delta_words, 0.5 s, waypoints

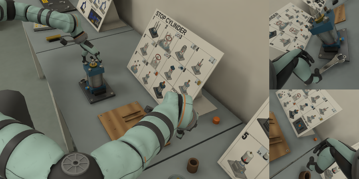R 148 578 495, 0 100 0, 67 0 74, 6, tips 15 26 91, 15 53 92, 6 36 62. L -197 638 945, -10 99 -7, -97 -8 22, 12, tips 14 -22 91, 14 -57 91, 6 -37 62. Camera 687, 0 64 77, 100 0 0

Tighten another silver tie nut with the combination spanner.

R near 1 tipaway 0 open 1t500499500i500500499m500500500 L left 2 down 18 cw 8 tipright 4 open 1t500500500i500500500m500500500
